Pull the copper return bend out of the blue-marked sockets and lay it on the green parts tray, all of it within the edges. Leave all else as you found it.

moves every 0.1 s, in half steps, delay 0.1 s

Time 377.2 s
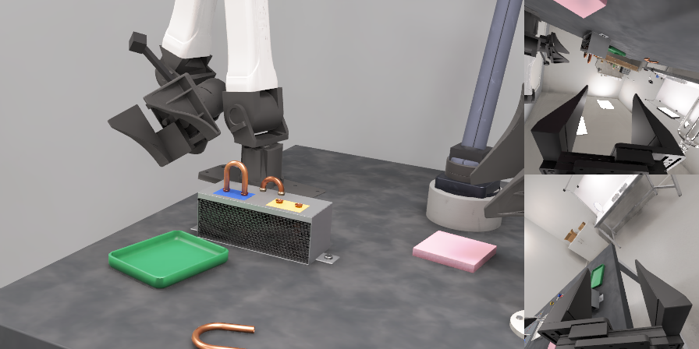C517 R456561500456516412432559545075 L559562436403523509493510401075

hold
R503498497506498508500
R508496494514496520500
R517492487528492541500
R526490479546486564496
R533490471557480581500
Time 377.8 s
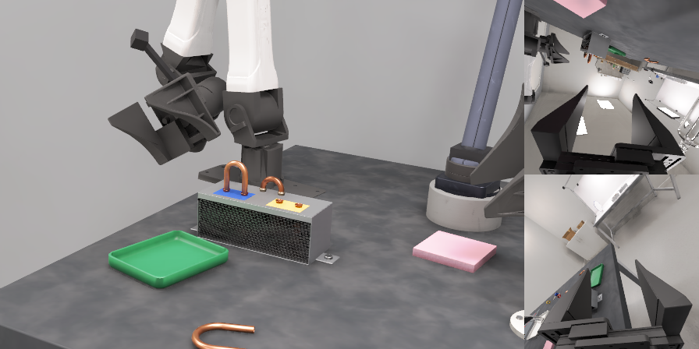C517 R457560499456518412427550547075 L559562436403523509493510401075

R541490465566474590494
R545492462568470593500
R547494461570468593500
R548496459568466593500
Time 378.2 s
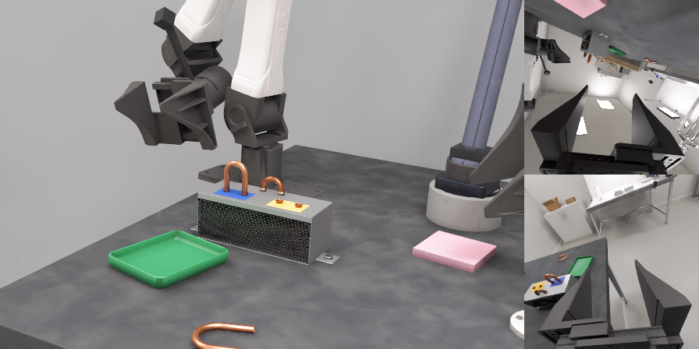C517 R463558494457527414411501545069 L559562436403523509493510401075

R550498458568464591497
R550498458567462588500
R550498458566460586500
R550498460565458583500
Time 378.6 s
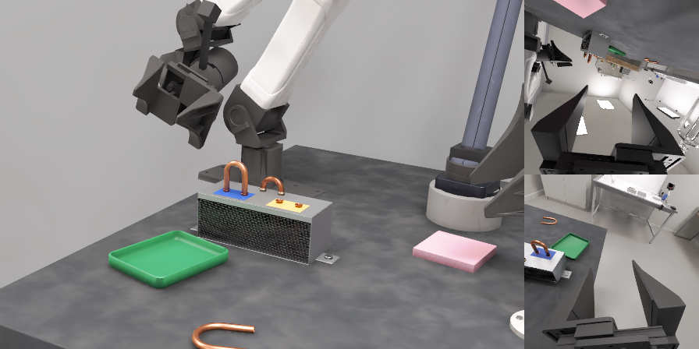C517 R471556487459536416416449519066 L559562436403523509493510401075

R545498460563460581497
R542498464562460578500
R535500465562462578500
R526500469561462580500
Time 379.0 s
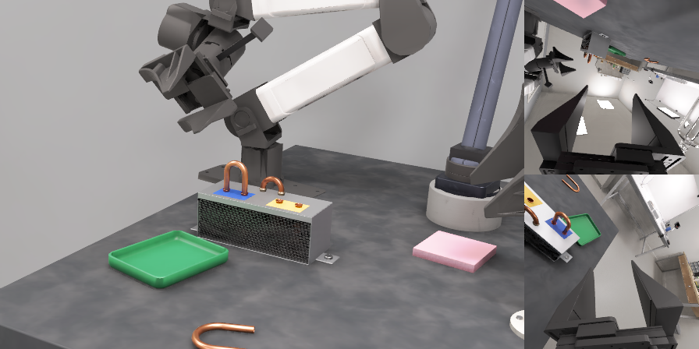C517 R481555480465545418446419479063 L559562436403523509493510401075

R519500469561462582496
R508498469558464583500
R500496468555466586500
R489498469554468590500
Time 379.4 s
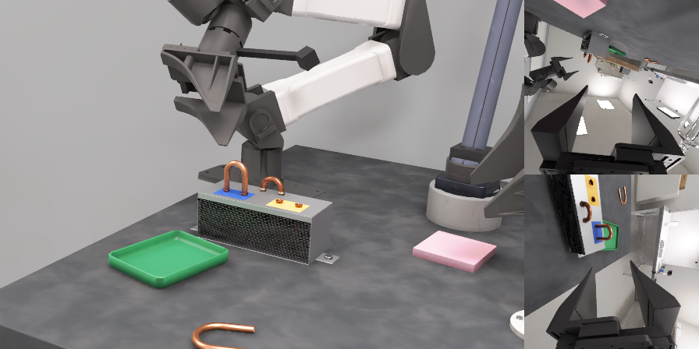C517 R493556473476556421490417445059 L559562436403523509493510401075

R486500468551466591500
R483500469549462593500
R487498470547454592500
R491496470546446589500
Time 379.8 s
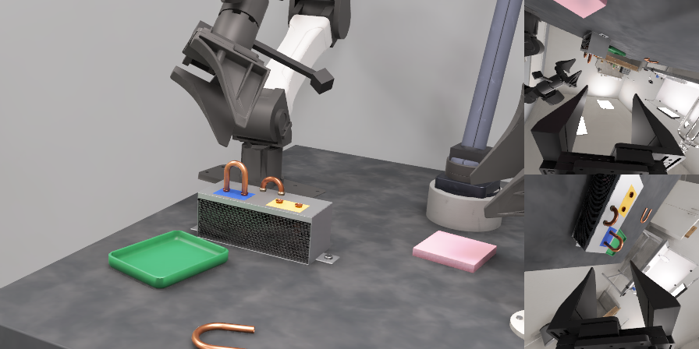C517 R498557468474566430536439429059 L559562436403523509493510401075

R495496471545440585500
R494498475542440576500
R494500479537444565500
R493498485528452554500
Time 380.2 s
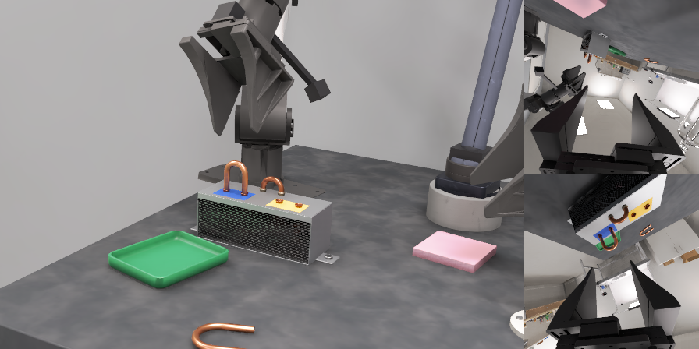C517 R500558464471572437573475437059 L559562436403523509493510401075

R492500491520462541500
R491500495513474530500
R492498497508484520500
hold
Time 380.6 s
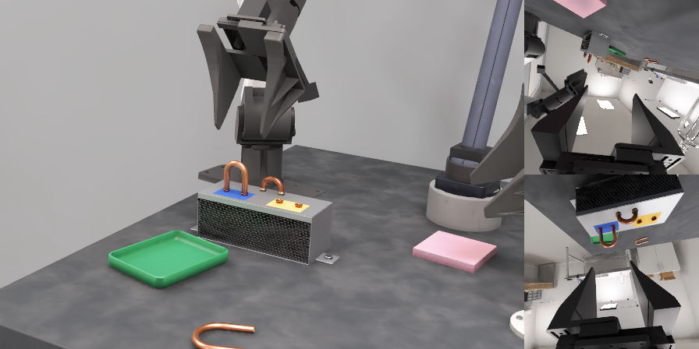C517 R500558463469574440587496450059 L559562436403523509493510401075

hold
R496496499
hold
hold
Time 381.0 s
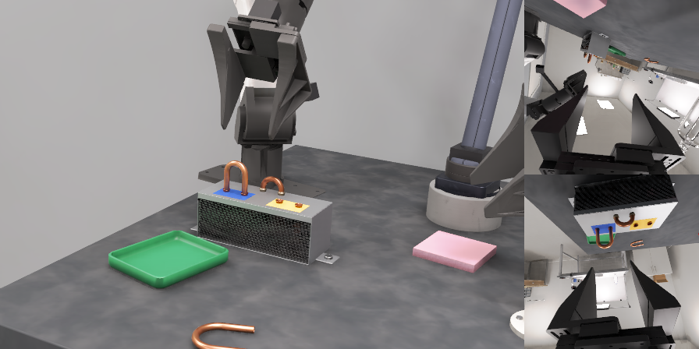C517 R499558463468573440588500453059 L559562436403523509493510401075

R499508497499504497500
R496526499496508494497
R494550500494512492500
R494568498492514487500
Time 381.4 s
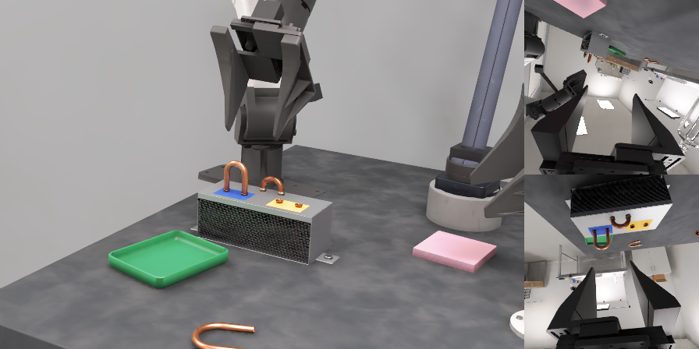C517 R498560463468574441588501453056 L559562436403523509493510401075

R496566492490512486500
R501556485
R505536479
R508520477
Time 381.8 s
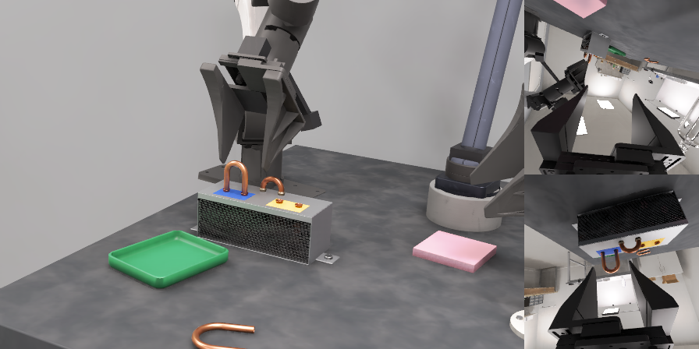C517 R497571465467575443586499449056 L559562436403523509493510401075

R508508477487504494497
R506500481491504495497
hold
R503498491495504496490
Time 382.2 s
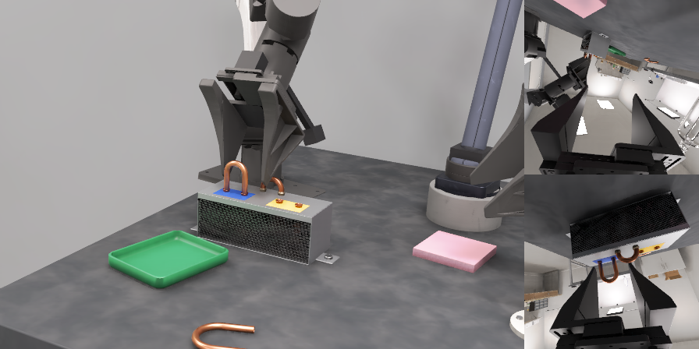C517 R497573464468574441586496448053 L559562436403523509493510401075

R503498492495502496500
R505498491493500496481
hold
R513496486
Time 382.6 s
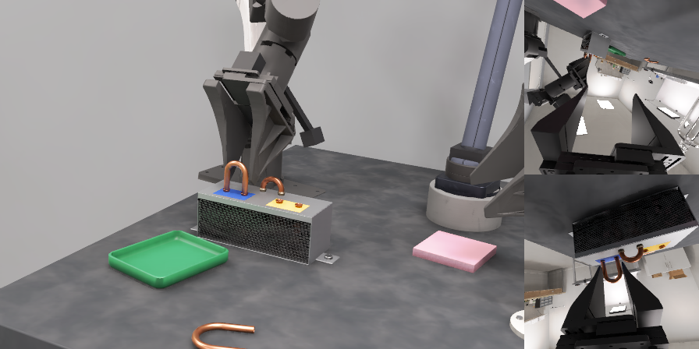C517 R496574464465574442585498447030 L559562436403523509493510401075

hold
hold
R513492486494498492490
R513488486
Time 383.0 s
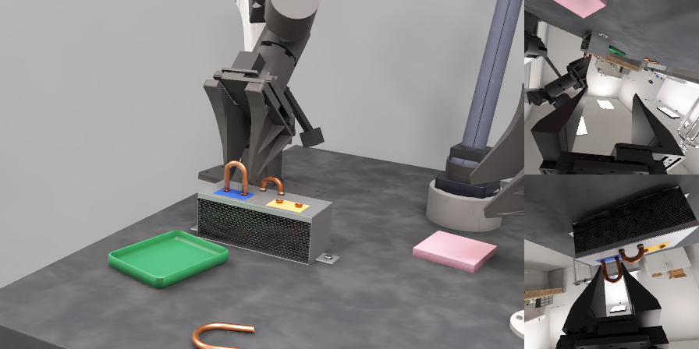C517 R496574464465574442585498447030 L559562436403523509493510401075

R511480485
R511472485
R505462487492498497504
R505466491
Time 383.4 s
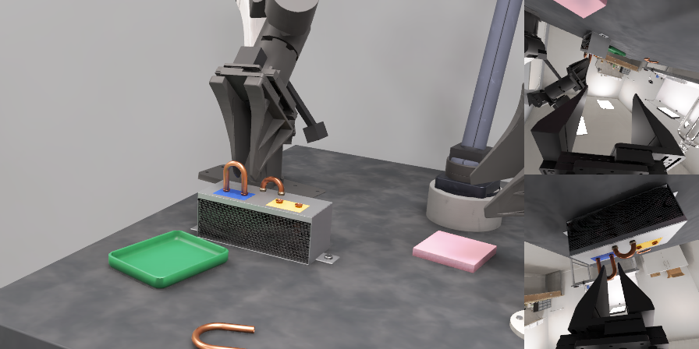C517 R497571463468574441585494447024 L559562436403523509493510401075

R502472494
R500482494
hold
hold
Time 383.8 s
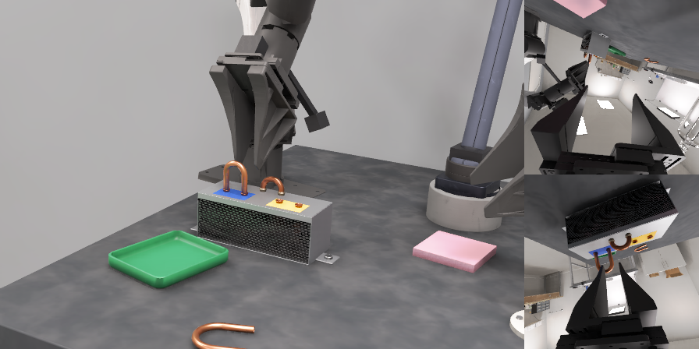C517 R498568463469574441585494448024 L559562436403523509493510401075

R497498501500500500519
R497496501500500500532
R494496504
R490496505
R486502504
R485510501502496501530
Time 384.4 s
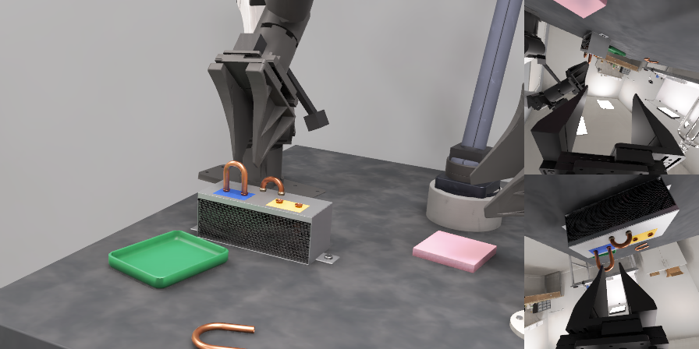C517 R496568463468574440584494447025 L559562436403523509493510401075

R488520498
R492522491500494500496
R496520486
R499514485
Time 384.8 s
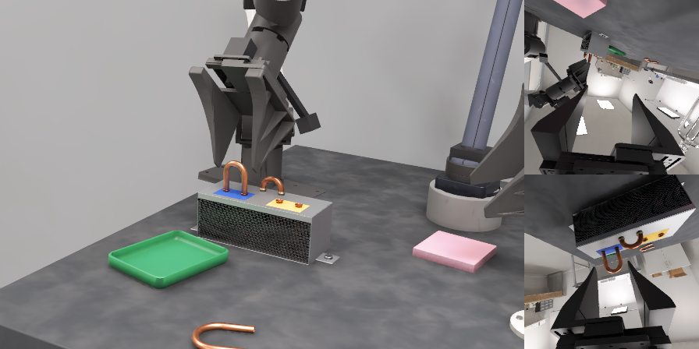C517 R494571464468575442584495446052 L559562436403523509493510401075

R501506484
R501502485
hold
hold
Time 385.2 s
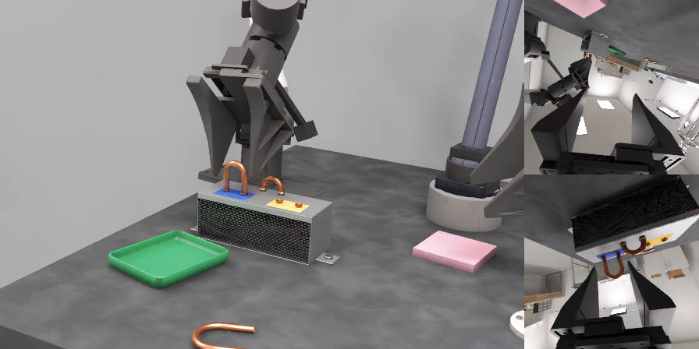C517 R494572463468575442585495447052 L559562436403523509493510401075

hold
hold
R502504494498498499493
R504508495500498500488
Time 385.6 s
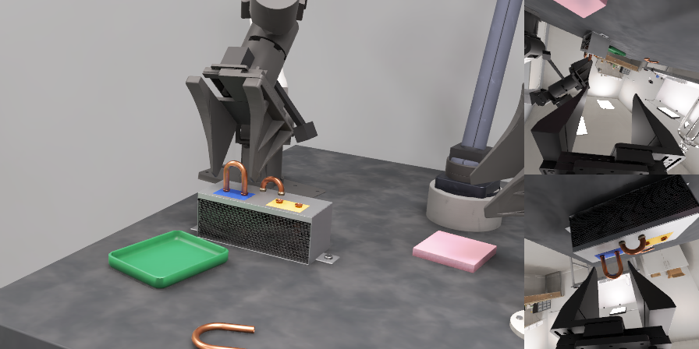C517 R494572463468574441585494447045 L559562436403523509493510401075

R504508495
R504506495
hold
hold
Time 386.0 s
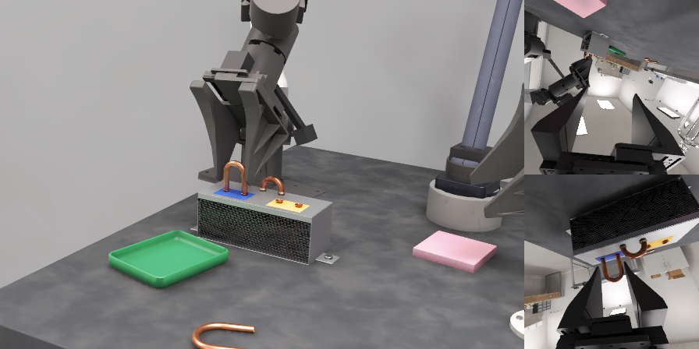C517 R494573463469575442585495448040 L559562436403523509493510401075

hold
R499500496498500499484
hold
hold
R501500496
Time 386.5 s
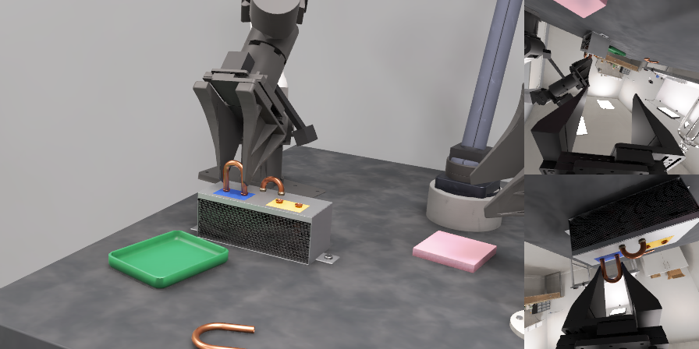C517 R494573462469575441585495448031 L559562436403523509493510401075

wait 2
R501496496498498499490
R501490496
R501484496
R501474496
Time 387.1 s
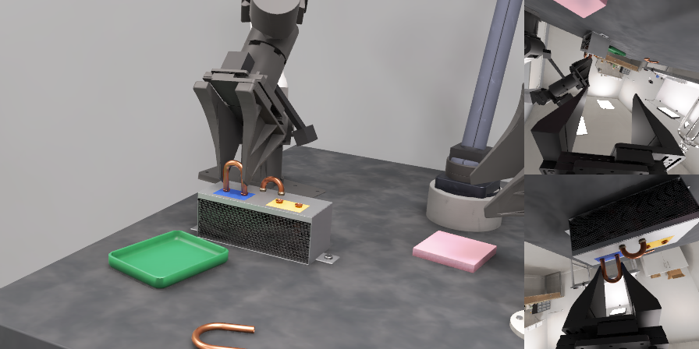C517 R494573462469575441585494447031 L559562436403523509493510401075

R502464494
R500458494
R499458496
R501466503
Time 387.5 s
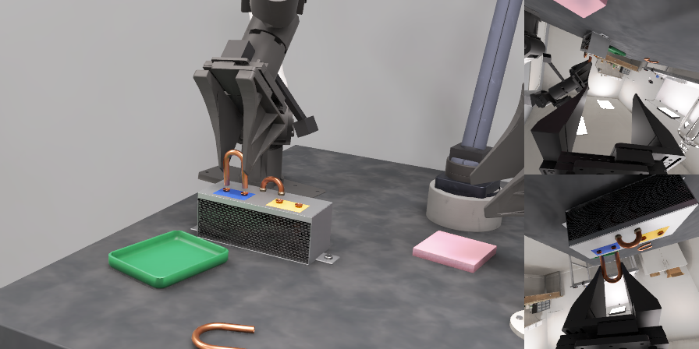C517 R494568461469573440585493448031 L559562436403523509493510401075

R502480507
hold
hold
R501502509
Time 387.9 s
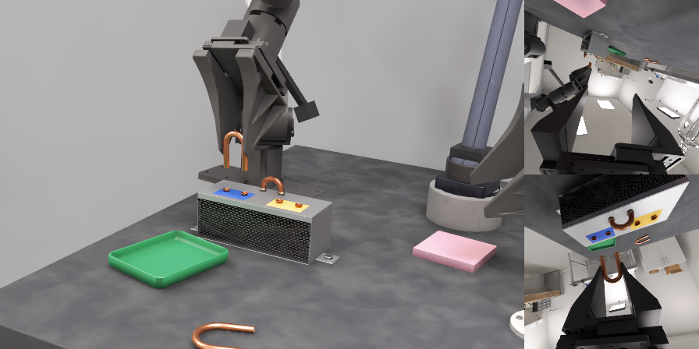C517 R494564461469573440585493448031 L559562436403523509493510401075

R501500504503500499500
R498498499496504486500
R496498494491512470500
R489496483485524444500
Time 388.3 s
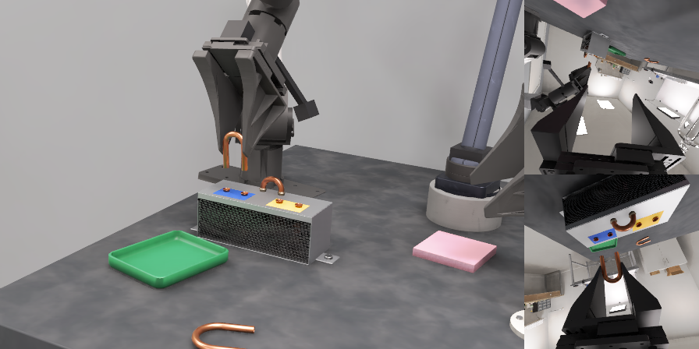C517 R493564461469574441584492446031 L559562436403523509493510401075

R489496469480534421500
R490496456478540404500
R495494446477544395500
R495496439482546390500
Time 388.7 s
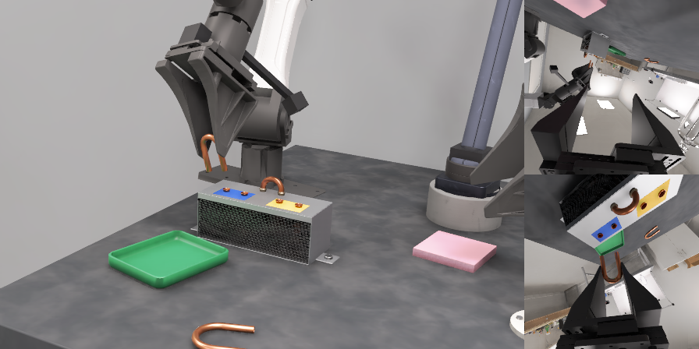C517 R487566460479579443564466431031 L559562436403523509493510401075

R494498437489550389500
R490502437499554392500
R486508440509558393500
R483514445520562397500
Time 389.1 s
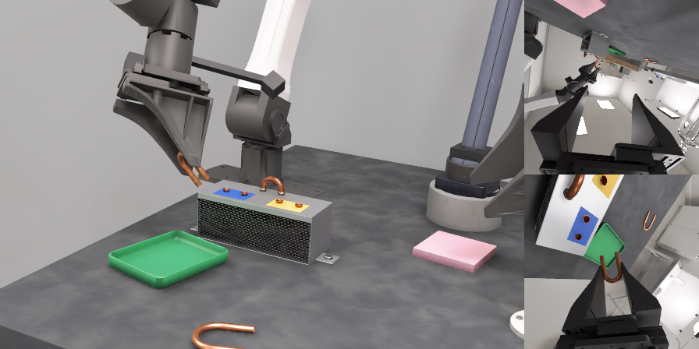C517 R482568453504582443521444420031 L559562436403523509493510401075

R483522452532564401500
R484530459543568405500
R486538468551570412500
R489540475554566423500
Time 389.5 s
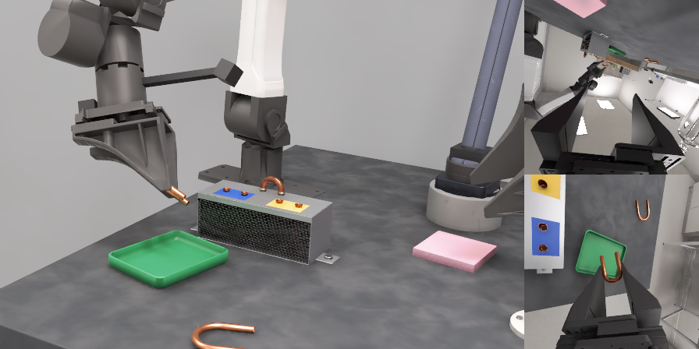C517 R477573445525583451473457414031 L559562436403523509493510401075

R493536483551560437500
R498528489543548453500
R500520494533536465500
R501512496523526476500
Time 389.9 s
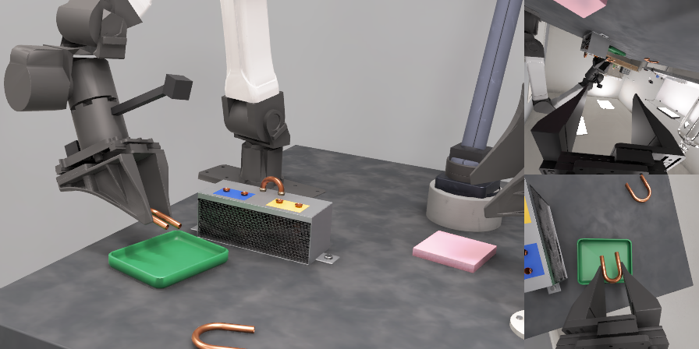C517 R476579442539584462442490419031 L559562436403523509493510401075

R503506499516516484500
hold
hold
hold
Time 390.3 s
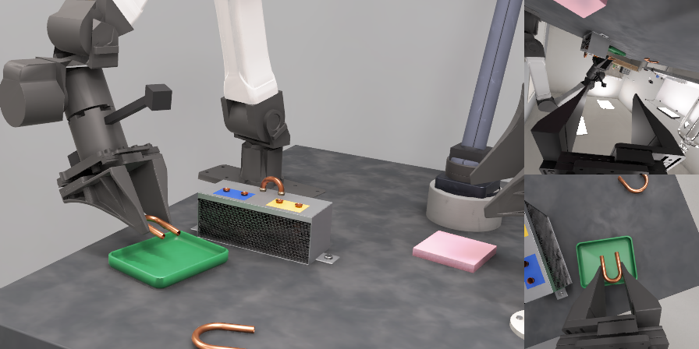C517 R476580442541584465437498422031 L559562436403523509493510401075

R511508499506510494500
R518516498509518492500
R523528500512526489500
R520532496512530489500
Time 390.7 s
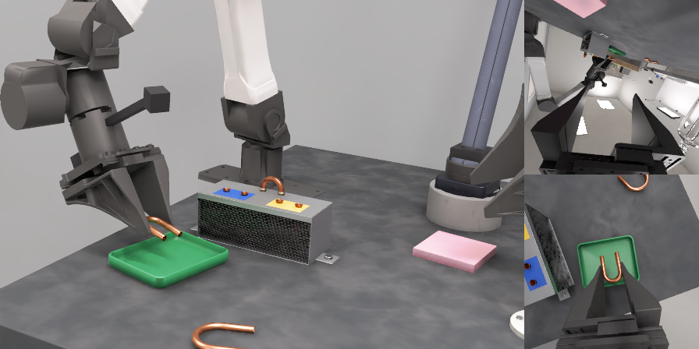C517 R479582443543584466434504425031 L559562436403523509493510401075

R511532493509526492500
R504526489
R496518486
R494512487
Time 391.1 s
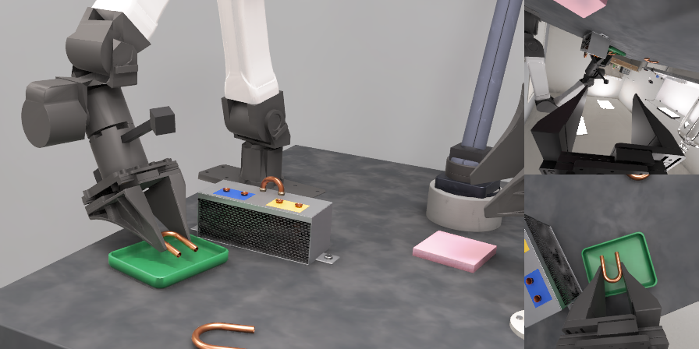C517 R481586443543584467428510432031 L559562436403523509493510401075

R494508492
hold
hold
hold
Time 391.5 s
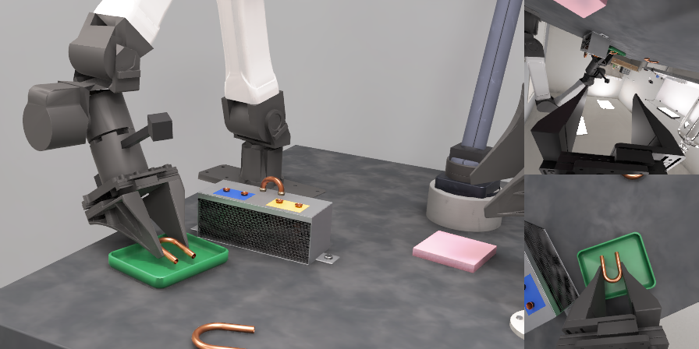C517 R480587442541584465426508433031 L559562436403523509493510401075

R499502497498502499510
R499502497498502499508
hold
hold
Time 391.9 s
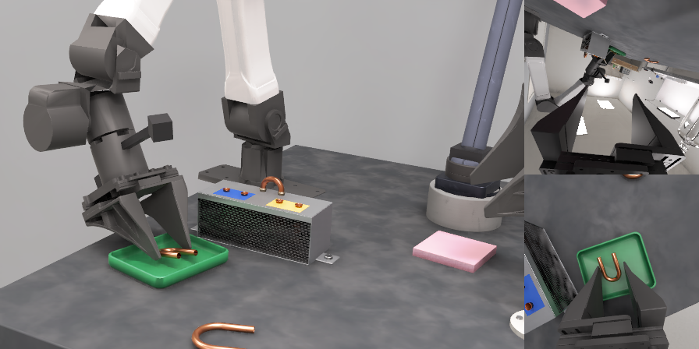C517 R480588442541584465426508433039 L559562436403523509493510401075

hold
R501490496501502498500
R501478498501502498505
R499450504
R496424511501502498513
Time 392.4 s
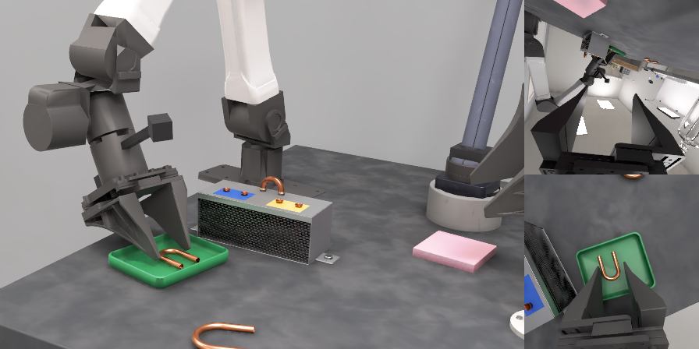C517 R480587442541584464426507433044 L559562436403523509493510401075

R497408527
R498406542504500495508
R503420552
R509438554
